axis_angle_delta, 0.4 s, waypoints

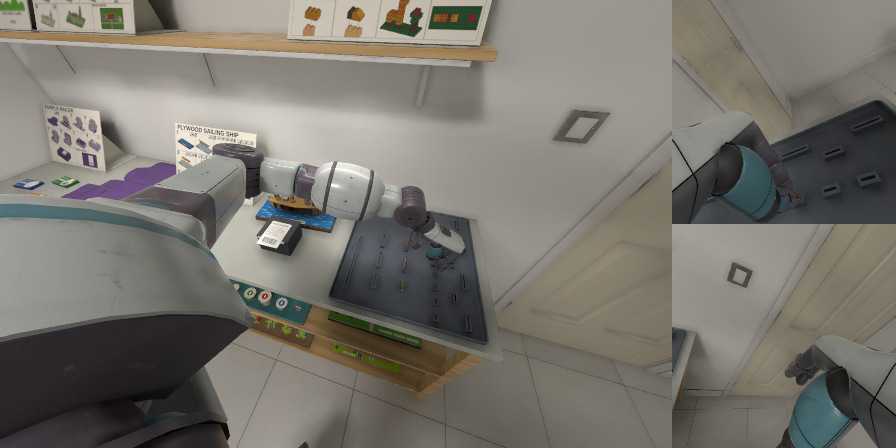R 648 -246 496, 0 0 -100, 100 0 0, 119, tips 21 -14 152, 30 130 154, 6 130 155. L 696 149 54, 4 -8 -100, -68 73 -9, 0, tips 21 -46 154, 25 -64 155, 9 -54 87. Base. Head 48 44. Camera 174 61 640, 49 53 -69, 74 -68 0

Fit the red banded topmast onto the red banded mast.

left position: 0.0 0.0 1.2; thumb: 0.1 -0.8 -0.2; index: 0.1 0.6 -0.1; middle: 0.0 0.0 -0.5
base: 0.0 0.0 0.0
